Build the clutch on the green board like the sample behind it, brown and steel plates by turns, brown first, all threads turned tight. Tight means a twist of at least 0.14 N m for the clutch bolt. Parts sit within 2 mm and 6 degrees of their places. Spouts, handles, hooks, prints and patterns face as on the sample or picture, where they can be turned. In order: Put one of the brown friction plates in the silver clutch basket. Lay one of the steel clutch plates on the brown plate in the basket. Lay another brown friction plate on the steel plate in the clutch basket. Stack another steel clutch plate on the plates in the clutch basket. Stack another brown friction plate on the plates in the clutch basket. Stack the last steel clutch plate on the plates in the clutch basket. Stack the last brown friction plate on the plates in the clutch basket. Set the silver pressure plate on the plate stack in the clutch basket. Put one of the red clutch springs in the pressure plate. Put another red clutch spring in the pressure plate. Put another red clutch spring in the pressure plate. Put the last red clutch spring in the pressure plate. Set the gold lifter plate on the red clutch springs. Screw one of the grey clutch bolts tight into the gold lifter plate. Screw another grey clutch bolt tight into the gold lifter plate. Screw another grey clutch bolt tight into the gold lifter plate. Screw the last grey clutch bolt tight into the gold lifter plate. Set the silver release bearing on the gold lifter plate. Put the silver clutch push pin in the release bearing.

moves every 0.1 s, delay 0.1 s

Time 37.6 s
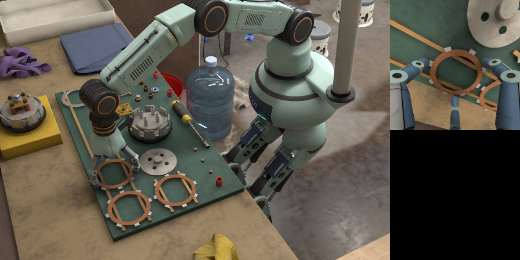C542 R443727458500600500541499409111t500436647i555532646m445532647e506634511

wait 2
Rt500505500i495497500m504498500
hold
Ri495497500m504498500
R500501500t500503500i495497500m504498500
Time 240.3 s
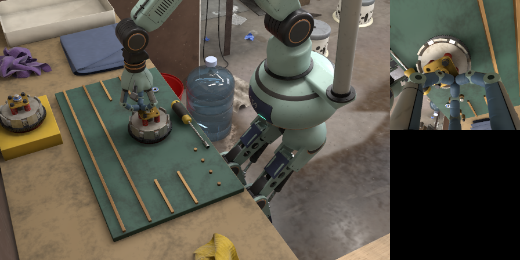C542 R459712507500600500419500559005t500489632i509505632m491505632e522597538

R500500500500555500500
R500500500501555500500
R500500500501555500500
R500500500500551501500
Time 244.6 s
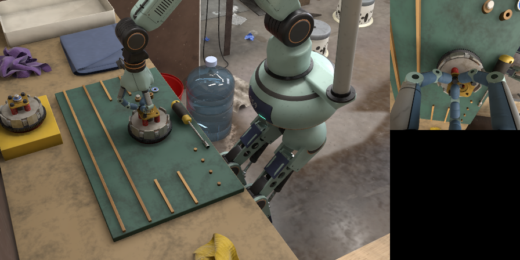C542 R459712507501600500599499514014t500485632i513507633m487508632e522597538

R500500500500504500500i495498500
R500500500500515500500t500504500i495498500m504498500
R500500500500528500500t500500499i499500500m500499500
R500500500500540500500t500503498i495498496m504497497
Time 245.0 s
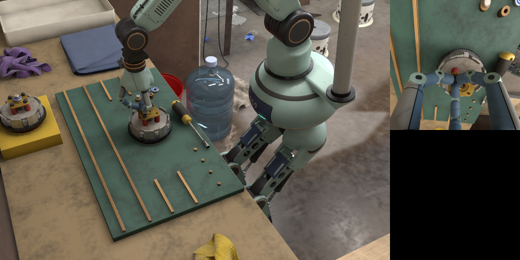C542 R459712507501600499600499504006t500490633i510505633m490506633e522597538

R500501500501550500500t500506495i491495492m508494493
R500501500501554500500t500507495i490495491m509494492
R500500500500556500500t500506496i491495493
R500500500500556500500i491494493m510495493
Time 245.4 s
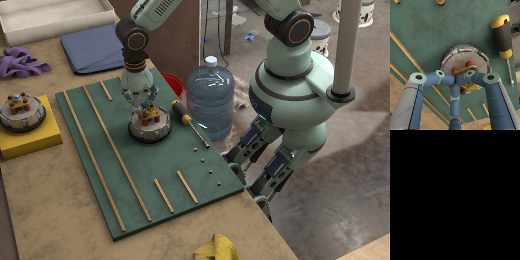C542 R459712507500600500579500439005t500490632i509505632m490505632e522597538

R499500500500556500500t500506496m510495492
R499500500500555500500
R499500500500555500500
R499500500501556500500
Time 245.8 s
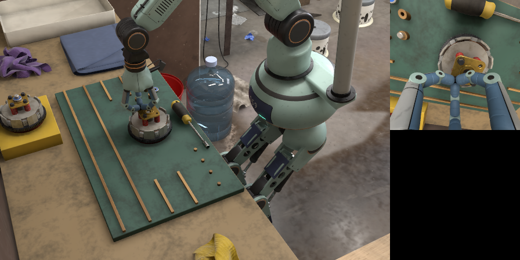C542 R459712507500600499509499400005t500490632i509505632m491505632e522597538

R499500500501555500500
R499500500500555500500
R499500500500555500500
R499500500500555500500
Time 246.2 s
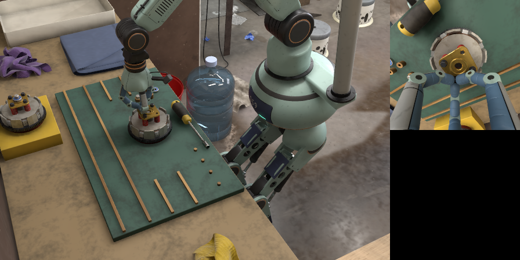C542 R459712507500600500432500427005t500490632i509505632m491505632e522597538

R499500500500555500500
R499500500500556500500
R499500500500556500500
R499500500500555501500
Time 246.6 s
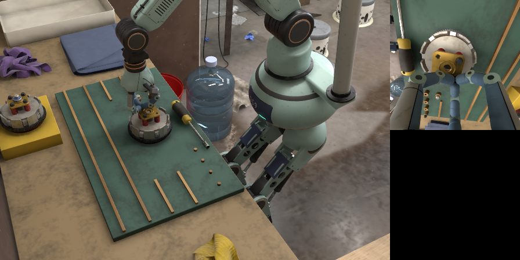C542 R459712507501600500400501500005t500490632i509505632m491505632e522597538

R499500501501554501500
R500500501500555500500
R500500500500555500500
R500500500500556500500
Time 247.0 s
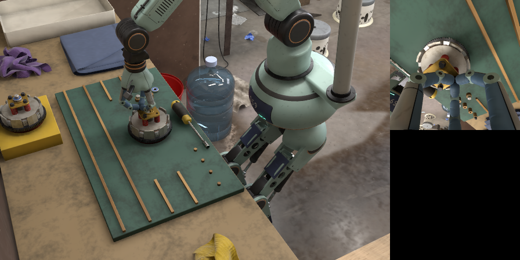C542 R459712507500600500432500573005t500490632i509505632m491505632e522597538

R500500500500556500500
R500500500500556500500
R500500500500552500500
R500500500500532500500
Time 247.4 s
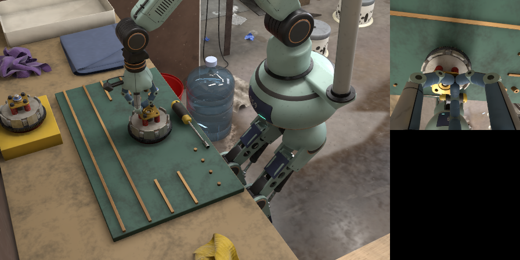C542 R459712507500600500509500600005t500490632i509505632m491505632e522597538

R500500500501512500500
hold
R500500500500500500500
Ri491493493
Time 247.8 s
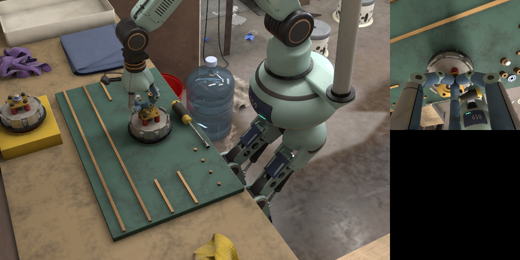C542 R459712507500600500537500593005t500490632i509505632m491505632e522597538

Rt500505497i493495495m508496495
R500500500500499500500t500502499i498498498m503499498
R500500500500496500500t500499500i501501500m499501500
R500500500500485500500t500497500i503502500m497502500
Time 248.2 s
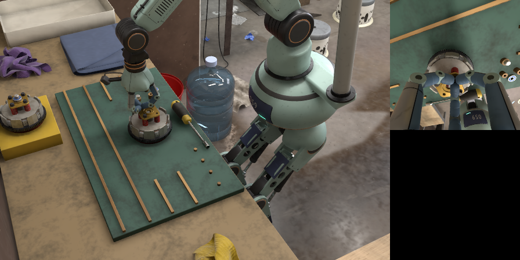C542 R459712507500600500537500593005t500490632i509505632m491505632e522597538

R500500500500472500500t500496500i504502500m496502500
R500500500500459500500m497501500
R500500500500450500500t500498500i502501500m499501500
R500500500500446500500
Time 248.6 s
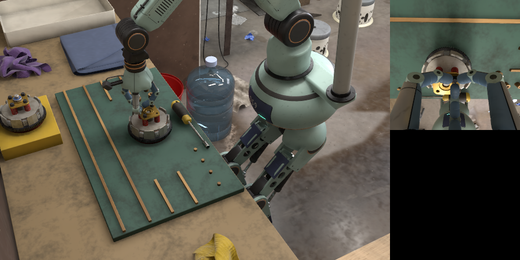C542 R459712507500600500498500600012t500486632i512507632m488507632e522597538

R500500500500445500500m499501501
R500500500499445499500t500499501
R500500500499445499500
R499500500500445500500
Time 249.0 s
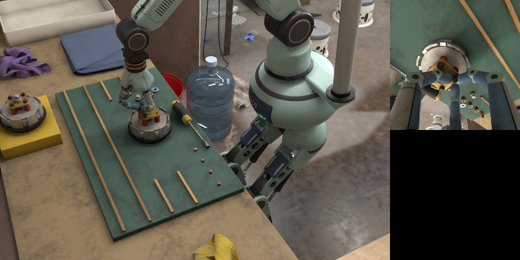C542 R459712507500600500426500567014t500485632i513507632m487508632e522597538

R500500500500444500500
R500500500500445500500
R500500500500445500500
R500500500500445500500
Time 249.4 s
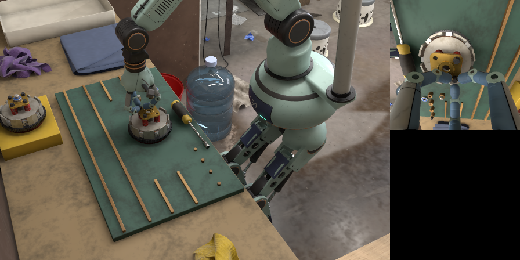C542 R459712507500600500400500490014t500485633i513507632m487508633e522597538

R500500500500445500500
R500500500500445500500
R500500500500445499500
R500500500500445499500
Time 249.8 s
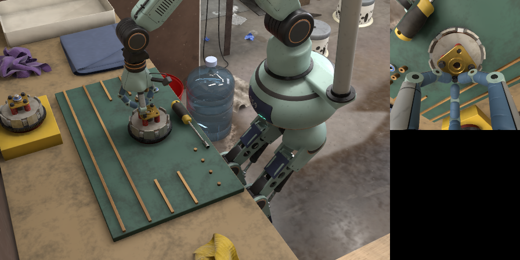C542 R459712507500600500440500420014t500485633i513507632m487508633e522597538

R500500500499446500500
R500500500499445500500
R500500500500444500500
R500500500500444500500
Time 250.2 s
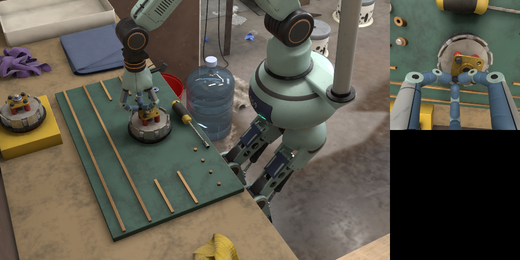C542 R459712507500600499517499402014t500485633i513507632m487508633e522597538

R500500500500445500500
R500500500500445500500
R500500500500445500500
R500500500500444500500
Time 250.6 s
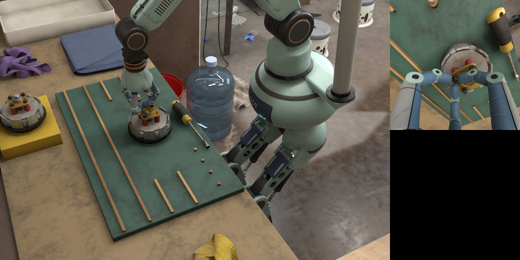C542 R459712507501600500585499447014t500485633i513507632m487508633e522597538

R500500500499449500500
R500500500499468500500
R500500500500488500500
hold
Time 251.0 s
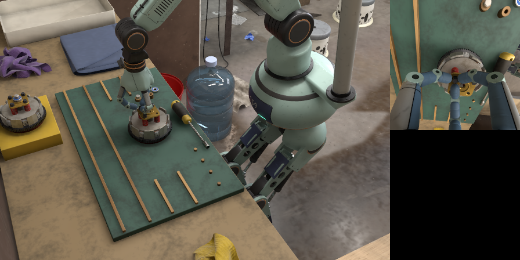C542 R459712507501600499599499512014t500485633i513507632m487508633e522597538

R500500500500500500500
hold
Rt500505500i496498501m504498500
R500500500500501500500
R500500500500504500500t500505500i496498500m504497500
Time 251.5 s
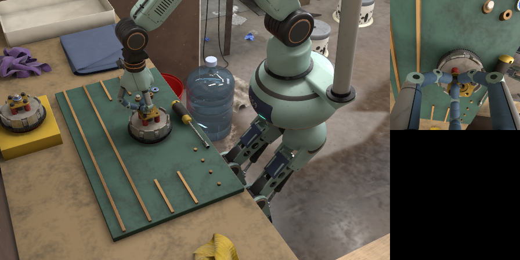C542 R459712507501600500599499514011t500487633i512507633m488507633e522597538

R500500500500515500500t500505500i495497500m504497500
R500500500500528500500t500500499i498499499m501499499
R500501500500541500500t500503497i495497496m505497496
R500501500501550500500
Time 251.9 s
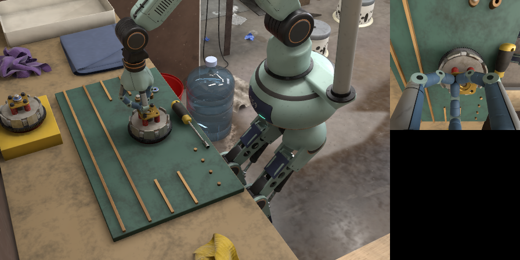C542 R459711507501600499599499485006t500490633i509505634m490506633e522597538

R500501500501555500500i495498496
R500501500500556500500
R500501500500556500500i494497496m505497496
R500501500500555500500t500504498i493497495m506497496
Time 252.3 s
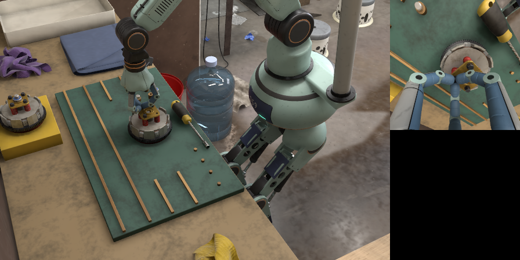C542 R459712507500600499556499417005t500490632i509505633m490506632e522597538

R500500500500554500500t500504497m507496495
R499500500500556500500t500505497i492496494
R499501500500555500500i491495494m508495494
R499501500500555500500t500506497i491495493m509495494
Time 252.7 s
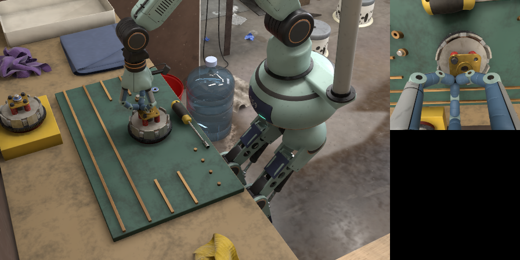C542 R459712507500600499478499403005t500490632i509505633m491505632e522597538

R499500500501556500500t500506496i490494492m509495493
R499500500501555500500m510495492
R499501500500556500500
R499501500500555500500
